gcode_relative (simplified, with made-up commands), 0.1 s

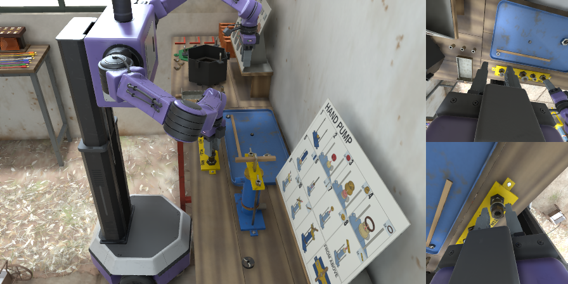R 352 -150 72, 0 -1 -100, -64 -77 1, 34. L 486 187 270, 0 0 -100, 9 -100 0, 36. Base. Camera 339 -1198 931, 1 79 -62, 100 0 2

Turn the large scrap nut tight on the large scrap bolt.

T1 G91 G1 X0.0 Y0.0 Z0.0 A0.0 B0.0 C11.8 S33.9
